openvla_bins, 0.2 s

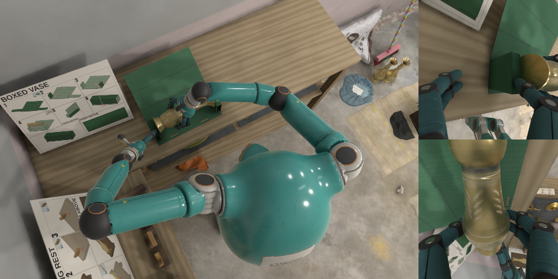R -144 -93 1320, -49 34 80, 47 88 -8, 63, tips 0 -44 145, 12 36 146, -12 36 146. L -270 0 1315, 14 -36 92, 77 -54 -33, 93, tips 0 56 145, 12 -54 147, -12 -54 146. Base. Camera 1325, 3 -30 -95

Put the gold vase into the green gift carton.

129 132 142 126 122 130 97 128 128 128 128 128 128 128 128 128 128 128 128 128 128 128 183 128 128 128 128 128 128 128 128 128 128 128 128
